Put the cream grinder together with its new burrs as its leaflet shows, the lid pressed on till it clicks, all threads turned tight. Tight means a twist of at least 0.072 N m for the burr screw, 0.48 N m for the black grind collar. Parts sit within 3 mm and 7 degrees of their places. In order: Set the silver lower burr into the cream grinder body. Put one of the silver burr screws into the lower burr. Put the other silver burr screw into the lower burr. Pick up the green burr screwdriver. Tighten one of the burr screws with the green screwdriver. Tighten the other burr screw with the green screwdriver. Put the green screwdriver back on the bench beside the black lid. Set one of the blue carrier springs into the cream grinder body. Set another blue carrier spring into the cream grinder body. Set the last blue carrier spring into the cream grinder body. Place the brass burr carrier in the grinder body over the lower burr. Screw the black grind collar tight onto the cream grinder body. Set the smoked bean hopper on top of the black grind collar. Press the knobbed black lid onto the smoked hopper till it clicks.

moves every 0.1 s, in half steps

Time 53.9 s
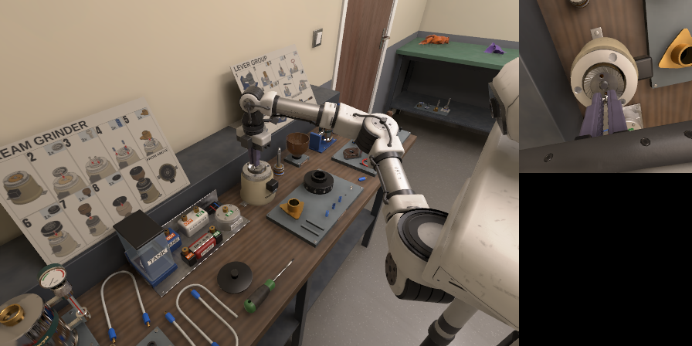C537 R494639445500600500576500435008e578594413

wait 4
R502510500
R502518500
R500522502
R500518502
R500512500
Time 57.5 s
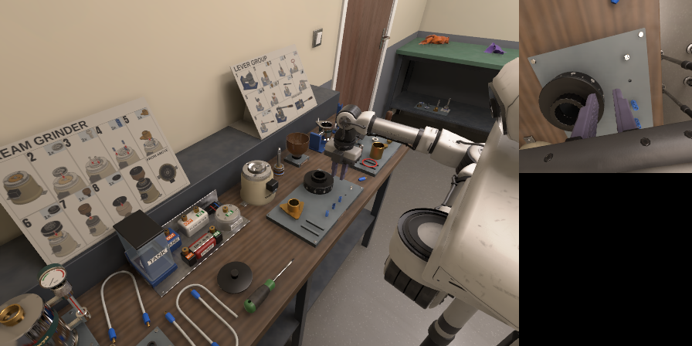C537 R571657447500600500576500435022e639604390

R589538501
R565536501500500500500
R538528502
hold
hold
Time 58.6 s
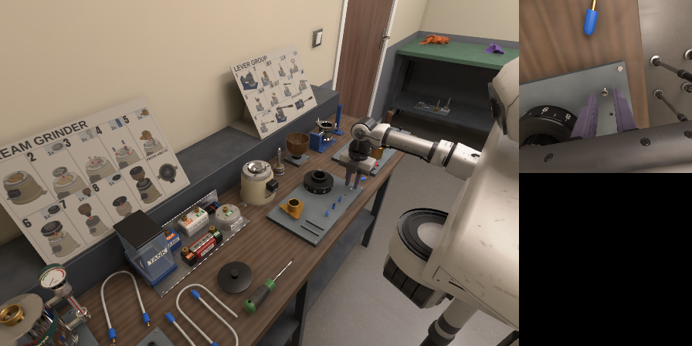C537 R582667446500600500576500435022e647610383

R500514500
R500508500
R500504500
hold
R500500500500500500478
hold
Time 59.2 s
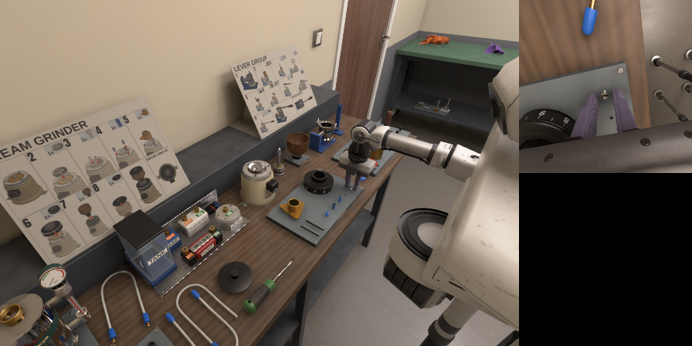C537 R582668446500600500576500435022e647611383

hold
hold
hold
hold
R500498500
R500480500
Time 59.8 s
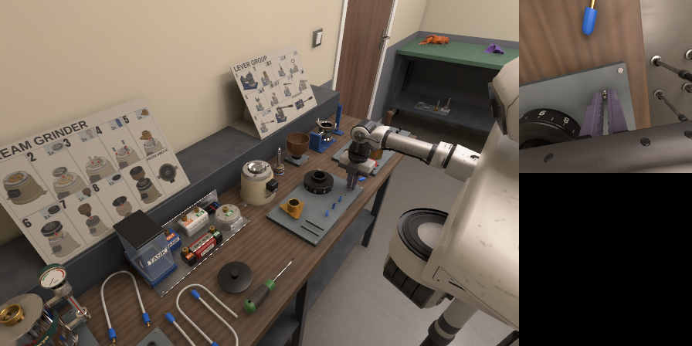C537 R582668446500600500576500435008e647611383

R494462501
R471448502
R442446503
R416448504
R399452504
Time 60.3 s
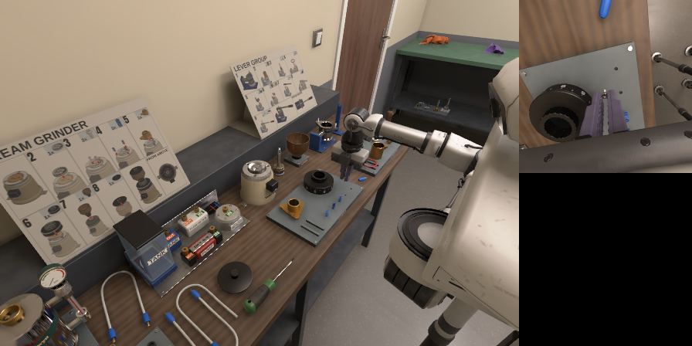C537 R572657447500600500576500435008e641605388

R389456504
R387458504
R385462504
R385464504
R385466506
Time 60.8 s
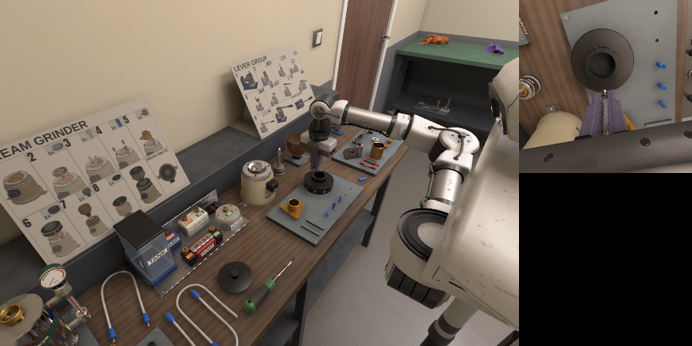C537 R544646447500600500576500435008e622598402

R385466506
R385468506
R385470504
R383472503
R385474504
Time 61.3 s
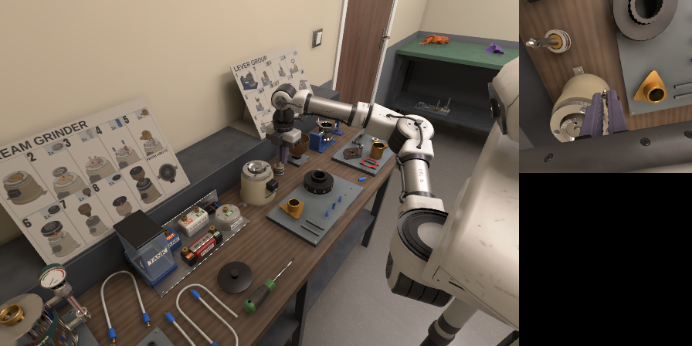C537 R515638448500600500576500435008e597594411

R397482504
R418490504
R451508502
R477522502
R496520501
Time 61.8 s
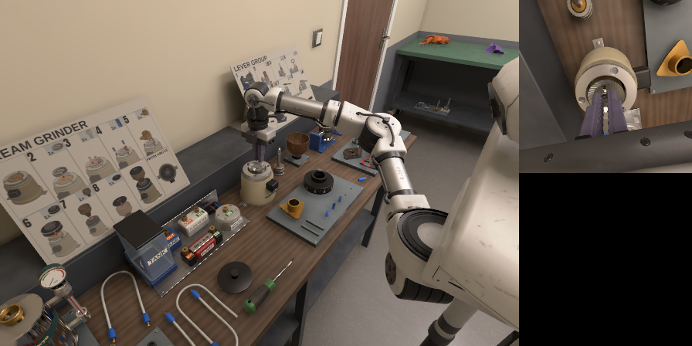C537 R498637448500600500576500435008e580594413

hold
R500502500
hold
hold
hold
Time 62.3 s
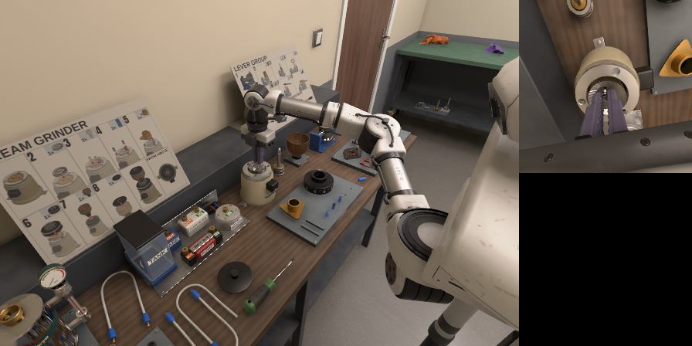C537 R497639449500600500576500435008e580594413

R502508498
R502516498
R500520500
R500518500
hold
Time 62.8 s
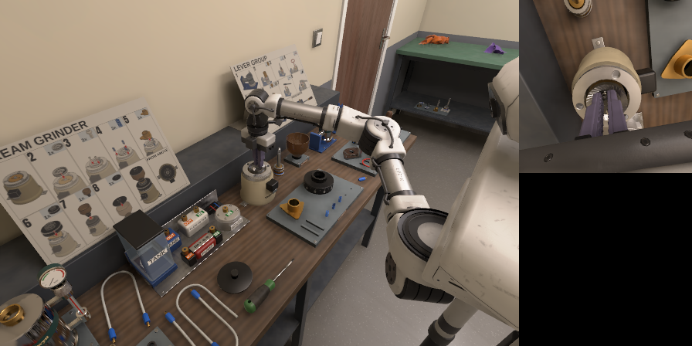C537 R498643449500600500576500436008e581596414

R500504500
hold
hold
R500500500500500498510
R500500500500500498507
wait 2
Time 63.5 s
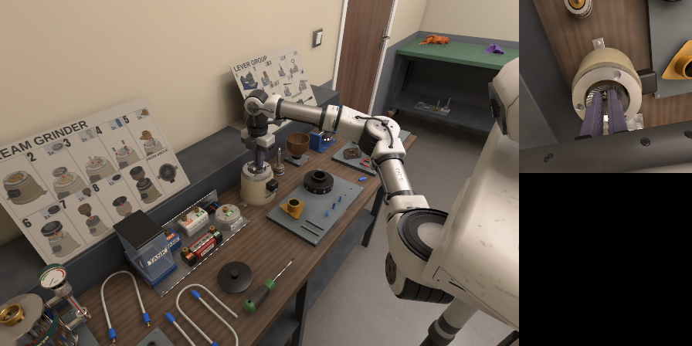C537 R497643449500600500576500436008e580596414

hold
R500502500
R500494500500500500527
R500478500
R499466485
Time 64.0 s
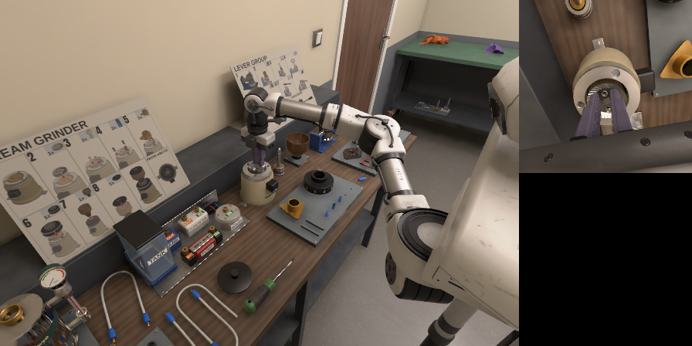C537 R498641449500600500576500435015e580595413

R500468461500500498500
R500480431501500494500
R496490405502498492500
R496498389502498490500
R497502383502500490500
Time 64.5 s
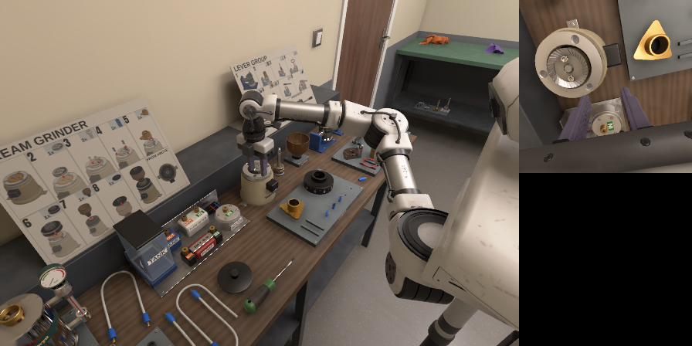C537 R497637428506600502577497436042e582590411

R497504383502500490500
R495508383502500492500
R495510383502498492500
R495512383502498490500e473474491
R496514385500500490500e463480493
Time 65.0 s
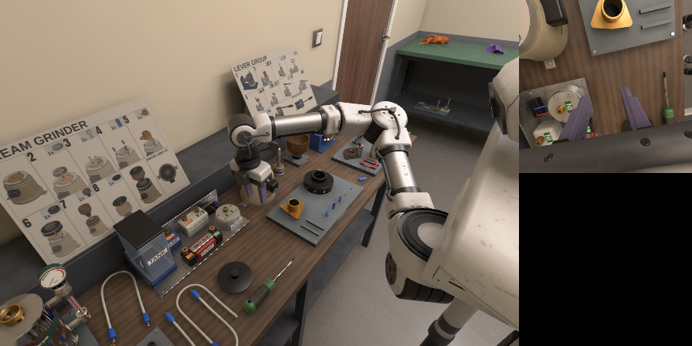C537 R496639398514599505577493437042e579584409

R496518385500500490500e453508503
R496520385502500490500e446518506
R494522385502498492500
R496524387502500492500
R498528387502500490500
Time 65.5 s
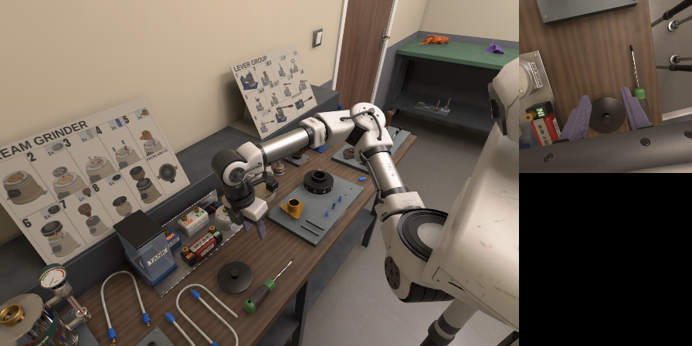C537 R496645370521597507576488436042e566584409

R496532389502500490500
R496536389502498490500e408528490
R497544393502500492500e406542489
R497556402500500492500
R497560424
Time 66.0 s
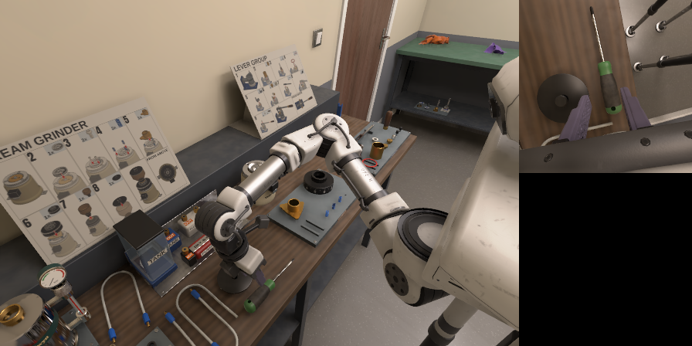C537 R495656344529595509575483436042e543589404

R499554453501498496500
R500540480
R499520494
hold
hold
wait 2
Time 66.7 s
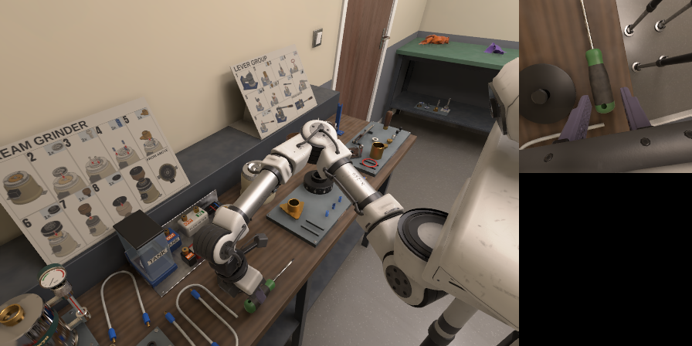C537 R495663339530595509576483437042e536592402

R500518500
R502538500
R502548500
R500544500500502502500
R500528500
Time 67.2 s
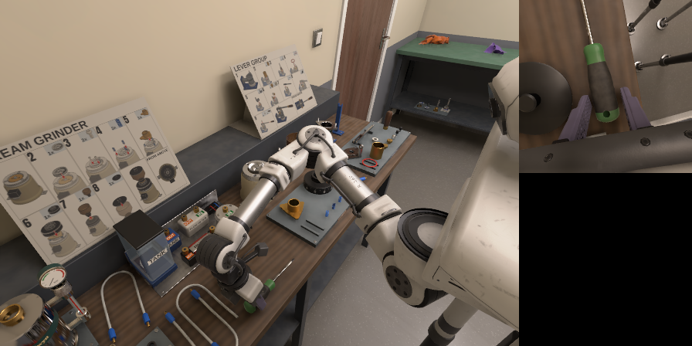C537 R495671340529595509575483437042e535596403

R500514500
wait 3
R500500500500500500460
R500500500500500500460
R500500500500500500460
hold
hold
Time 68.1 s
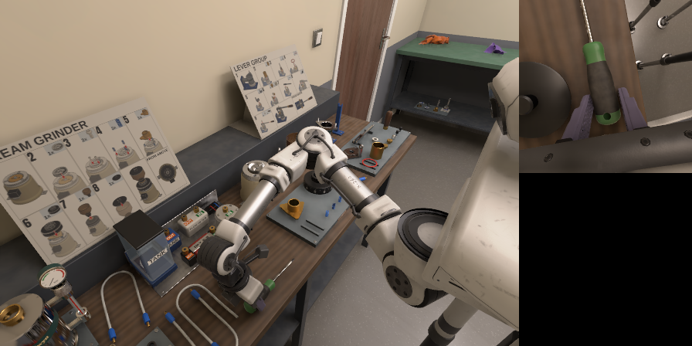C537 R495672340529595509575483436031e535597403

R500500500500500500468
hold
hold
R500486500
R500464502
R498434510499500504500
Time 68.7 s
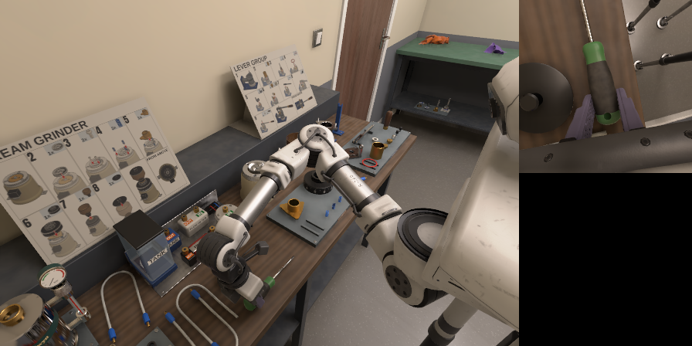C537 R495668340529595509575483436031e535595403

R498408522498502508500
R497396538495506513500
R493398554494510521500
R493406568493512527500
R491414578492514529500
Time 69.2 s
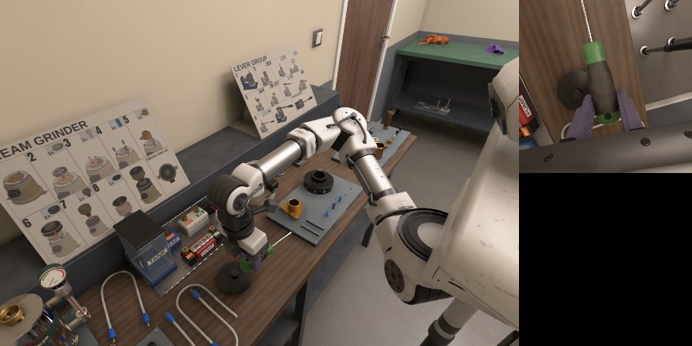C537 R494643352512599502573493432031e554586407

R489420584492514531500
R489426587489516533500
R488432589487516534500
R490436590487516534500
R488440589487514534500
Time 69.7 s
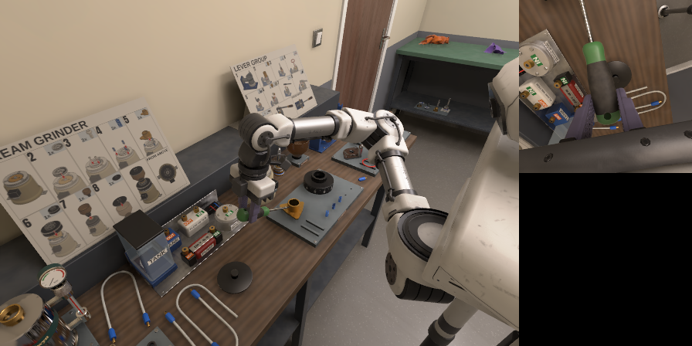C537 R491626374483598492563505423031e580591412

R488444589485514534500
R488448591485516534500
R490450592483516533500
R490452590483514533500
R490454590481514533500
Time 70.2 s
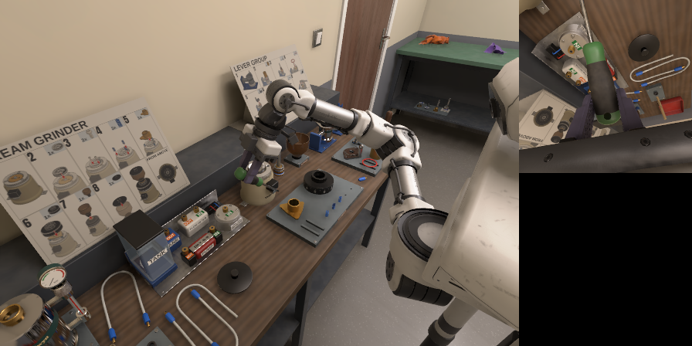C537 R488613396454587482551509415031e594603414

R490456590481514533500
R490458590479514533500
R490460590479512533500
R490462590479512533500
R490464590479510533500
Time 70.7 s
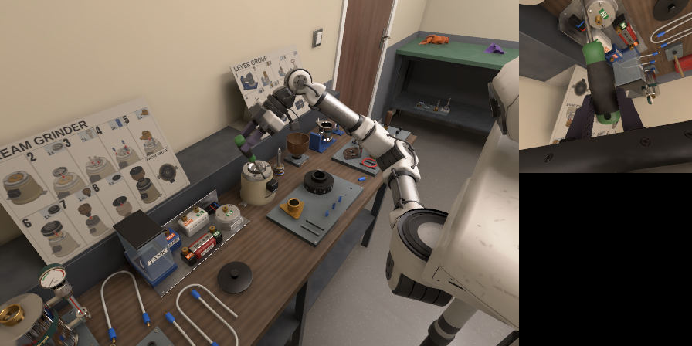C537 R486602419430566474539505408031e598615414

R493468588478510530500
R493480574480508527500
R494496550486506518500
R497506526494504509500
R500506510
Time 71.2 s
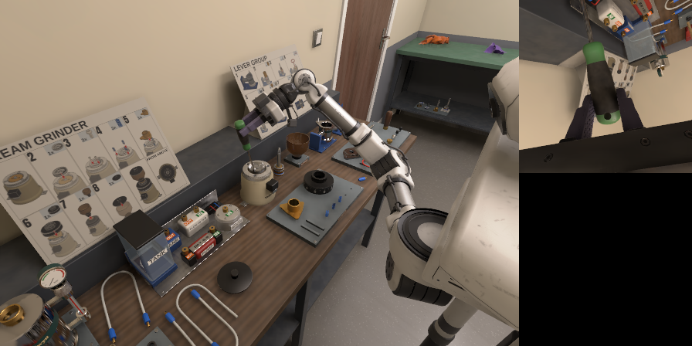C537 R484600433419550470534500406031e596624415

hold
R500500500500500500500
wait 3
R498510498500500500507
R498520498
R500526500
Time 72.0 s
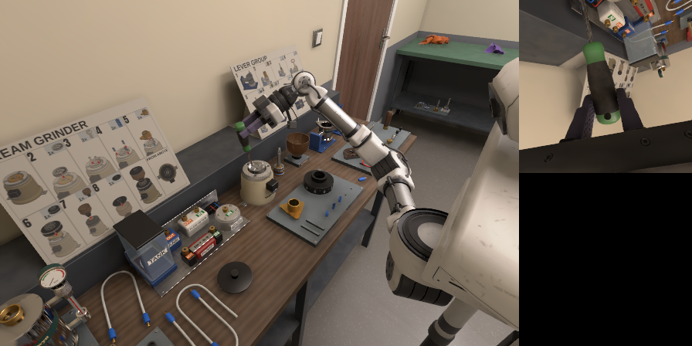C537 R484602433419550471534500406031e596626415

R502524500501500496500
R508516502508500479500
R515506505515500456500
R525500509524500431507
R532500513529500416500
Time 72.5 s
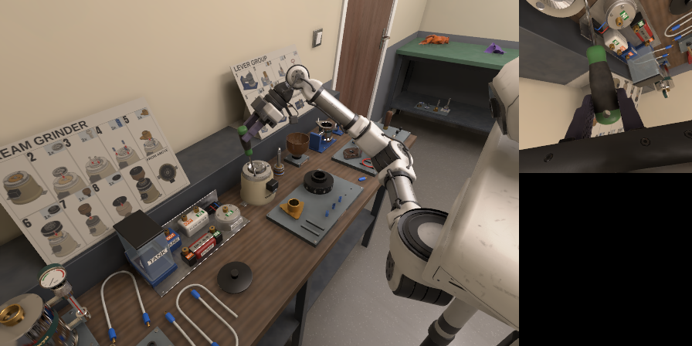C537 R487605434435572476534500406032e594613415

R536500513532500409500
R536500513532500411500
R531498510527500426500
R523494509519500445500
R513474505511500467500
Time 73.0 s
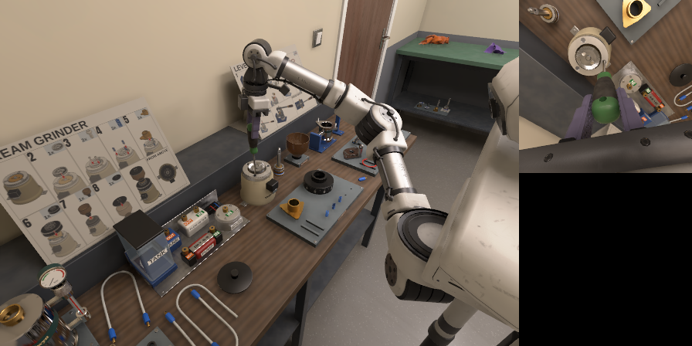C537 R494605436494600498534500406032e575584410

R504454501505498487500
R500450502502486498500
R499460506500468502500
R498476512500434500500e485484491
R497486516500404500500e485484491
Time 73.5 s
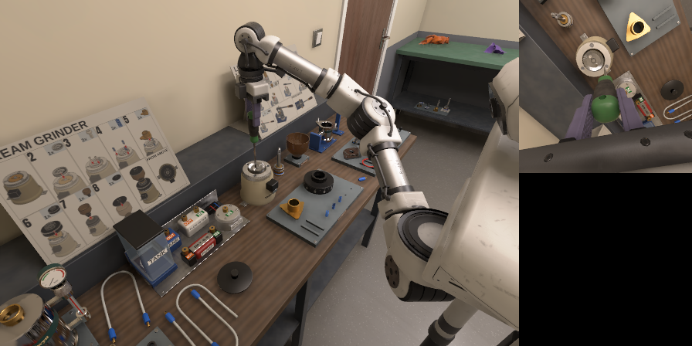C537 R495595438500600500554500416031e569578406

R496494518500386500500e487488491
R498496520500380502500e486496497
R496500520500378500500e486500497
R496504520500384500500e486502499
R497510514500408500500e491506502
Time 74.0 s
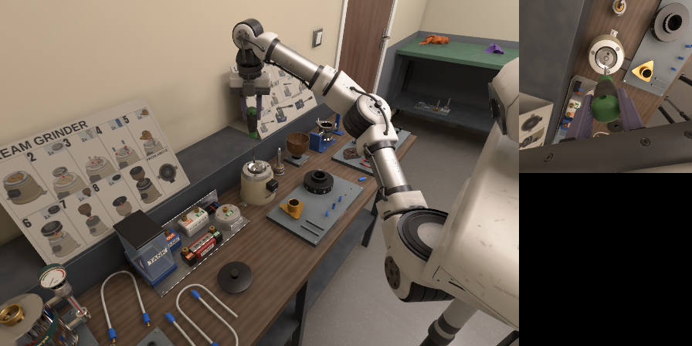C537 R494594442500600500600500500031e565577405

R500514510500436500500e499510506
R499512504500466500500e501508504
R500506502
R500500500
hold
hold
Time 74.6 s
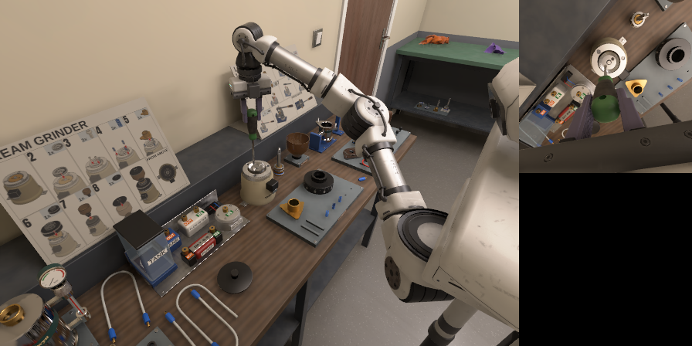C537 R493597444500600500595500530031e565578406

R500510498498500500490
R500520498
R500524498
R502518500500508500500
R500510500500548500500
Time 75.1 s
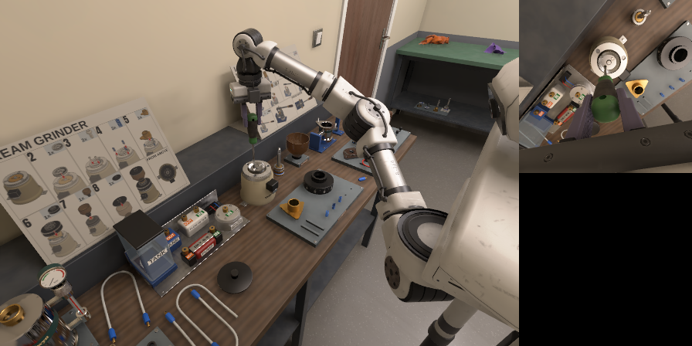C537 R494600443500600499596500528031e567580407

R500504500498592500500
R498502500498618498500
R498502500500624498500
R500502500500624498500
R500502500500624500500
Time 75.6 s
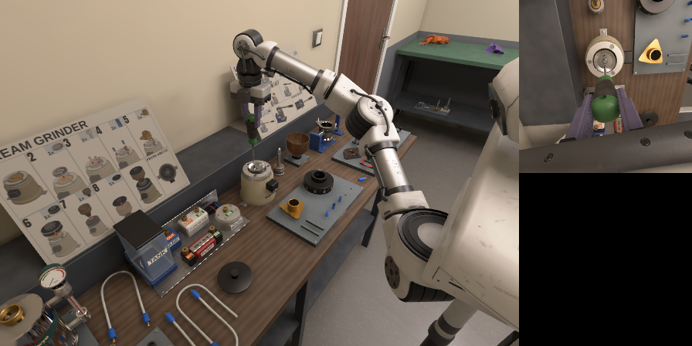C537 R493601443500600499580500440031e568578406

R500502500500624500500
R500502500500624500500
R500502500500624498500
R500502502498624500500e502476488
R500502502498624498500e500488492
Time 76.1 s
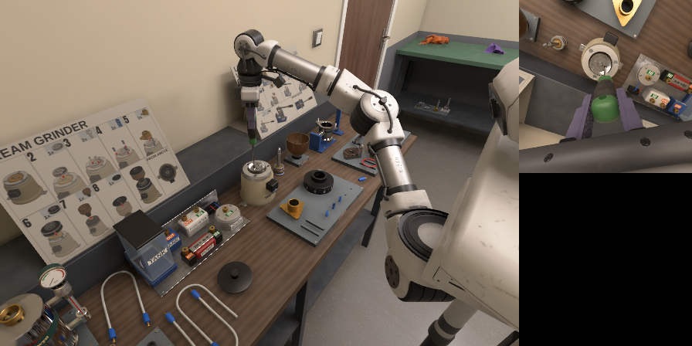C537 R493601444499600500497500400031e569573404

R500502500500624498500e500498498
R500502500500624498500
R500502500500624500500e500502502
R500502500500624500500
R500502500500624498500e498498500
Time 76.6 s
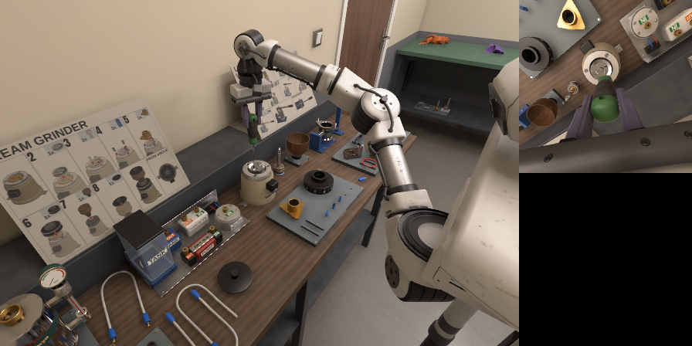C537 R493601444499600501407499465031e569573403

R500502500500626498500e498502502
R500502500500624500500
R500502500500624500500e498504502
R500502500498624500500
R500502500498624500500
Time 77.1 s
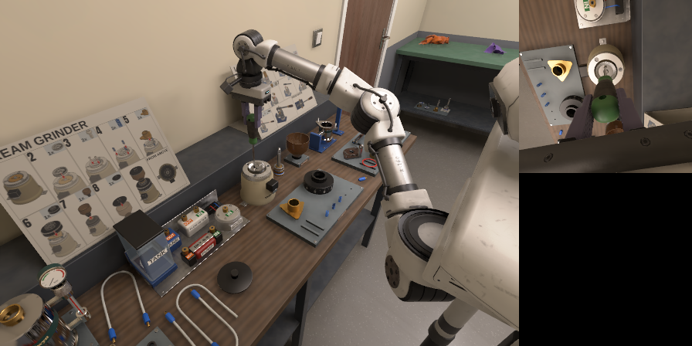C537 R494601444500600501424500565031e569572403

R500502500500624500500e498500500
R500502498500624498500e499506504
R500502500500618498500
R500502500498578500500
hold
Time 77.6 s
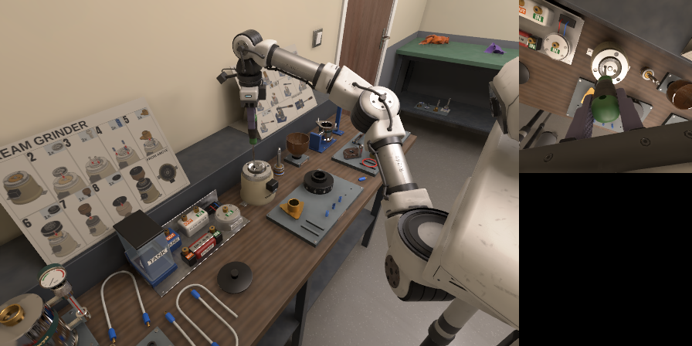C537 R494601444501600500510500599031e568571402

R500502500500506500500
hold
hold
hold
R500496500
R500490500500490500500
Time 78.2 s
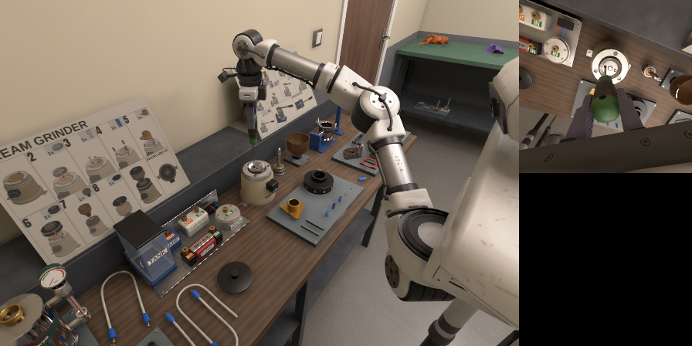C537 R494601444501600500513500599031e568571402

R500488500500448500500
R500492500500404500500
R500500502500378500500
R500500502500372500500
R500500500500370502500
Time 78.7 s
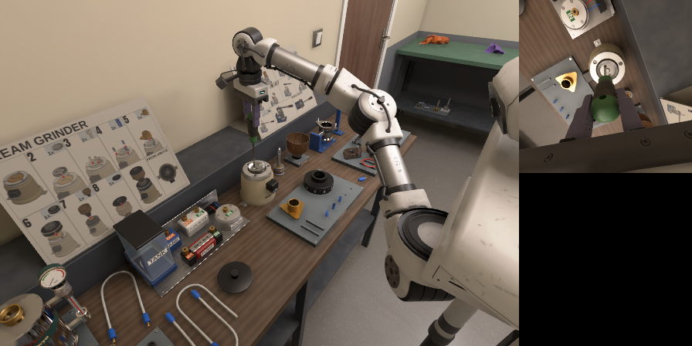C537 R493599444501600500432500574031e568574404

R500500500500370502500
R500500500500370500500
R498500500500370500500
R498500500500370500500
R500500500500370500500
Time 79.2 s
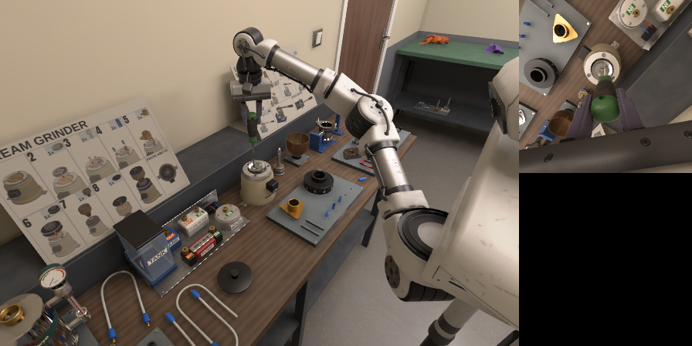C537 R493600444500600501404500471031e568578406

R500500498500370500500
R498500498500370502500
R498500498498370502500
R500500500498370500500
R500500500500370500500
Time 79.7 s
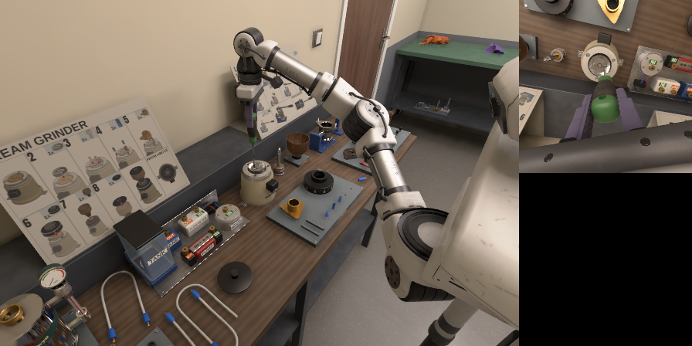C537 R493600444499600499484499401031e567581408

R500500500500370502500
R500500498500370502500e500502500
R500500498500370500500
R502498498500370500500e501494496
R500500500498370500500
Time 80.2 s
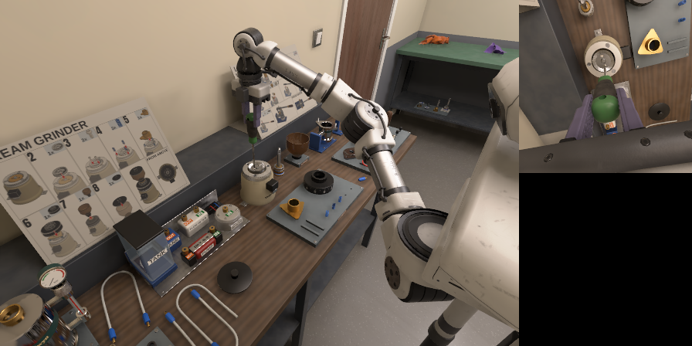C537 R493600443500600499582500443031e566582408

R502500500500370502500e500494500
R500502500500378502500
R502504500500420500500
R500510500500474500500
R500510500500544500500
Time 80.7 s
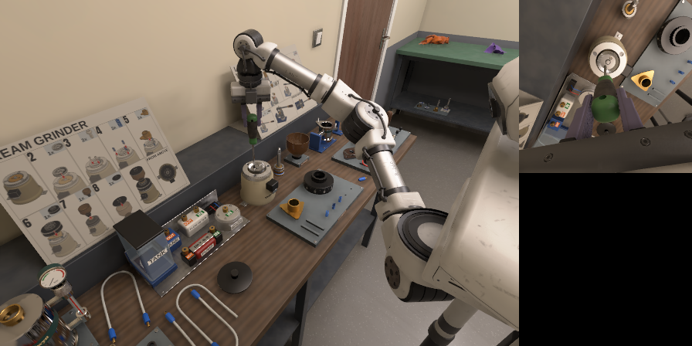C537 R494601444500600499600500504031e566583408

R500504500500596500500e507488495
R498504500498624498500
R498504500498630498500
R500504500500632498500
R500504500500632500500
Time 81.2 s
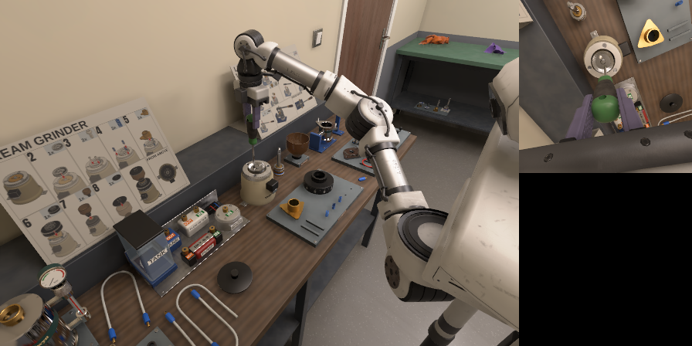C537 R493601443499600500553500415031e568579407

R500504500498632500500
R500504500498630498500
R500504500498630498500
R500504500498632498500
R500504500498632498500
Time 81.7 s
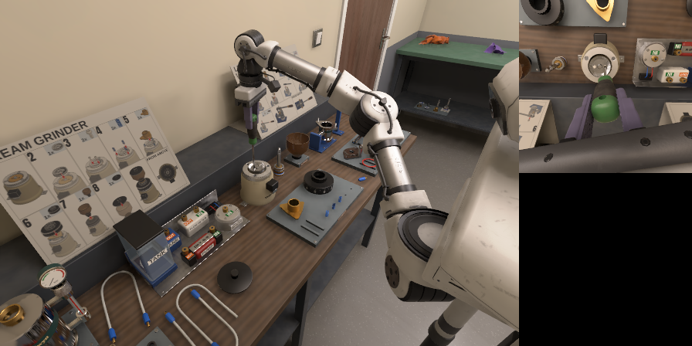C537 R493601444499600500446500416031e569575405

R500504500498632498500
R500504500500630498500e501492496
R502504500500630498500
R502504500498632500500e498498500
R502504500498632500500e498502500
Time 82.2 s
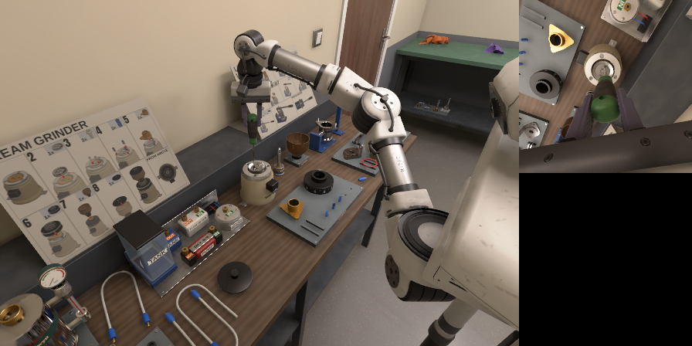C537 R494601444499600501400499500031e569572403

R500504500498632498500
R500504500498630498500e496504501
R500504498500630498500
R500504498500630498500e500496498
R500504498500632498500
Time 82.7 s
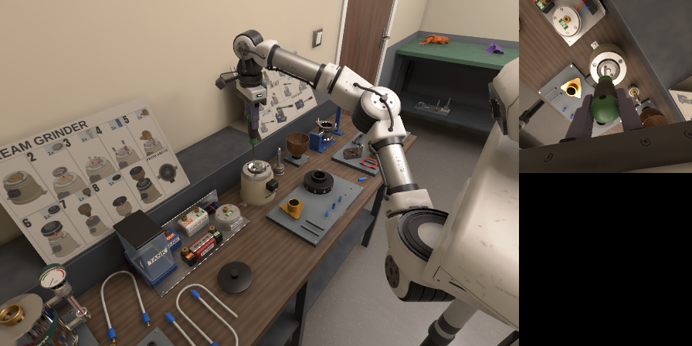C537 R494601444500600501457500590031e569572402

R500504500498624498500
R500504500498582500500
hold
hold
hold
R500496500e497506504
